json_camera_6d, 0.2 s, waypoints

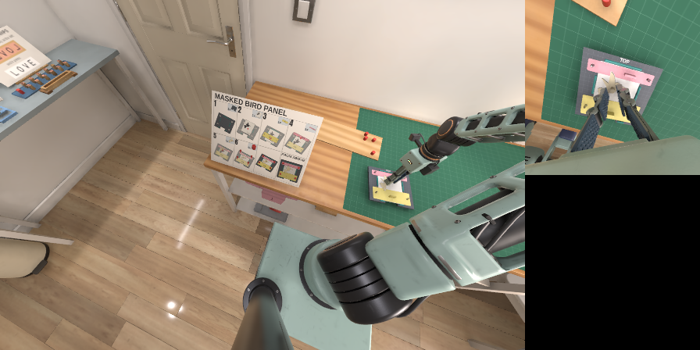R 534 20 717, 1 49 87, 96 -24 13, 20. Base. Head 20 62. Camera 1515, 0 -47 -88
{"arm": {"position": [0.534, 0.020, 0.717], "rotation": [-0.274, -0.838, 0.472, 0.962, -0.242, 0.128], "gripper": 0.020}, "base": [0.000, 0.000, 0.000], "head": [0.349, 1.082]}

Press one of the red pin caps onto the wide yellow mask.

{"arm": {"position": [0.533, -0.009, 0.697], "rotation": [-0.206, -0.853, 0.480, 0.979, -0.182, 0.097], "gripper": 0.030}, "base": [0.000, 0.000, 0.000], "head": [0.348, 1.081]}
